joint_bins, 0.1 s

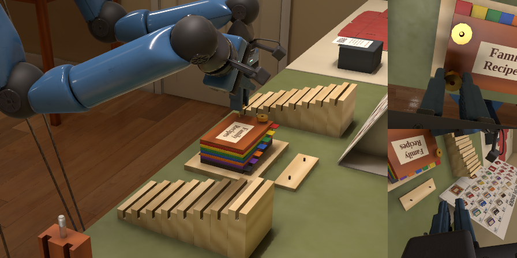R joints -4 17 98 -132 86 35, 590 -16 1068, 30 76 -58, 21 54 82, 10. L joints -3 19 87 0 -106 166, 547 191 929, 0 0 -100, -29 -96 0, 23. Torso joints 767. Base. Camera 711 -1056 1476, -19 88 -44, 98 21 -1

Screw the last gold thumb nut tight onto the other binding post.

128 128 128 128 128 128 27 128 127 127 128 129 128 42 128 128 128 128
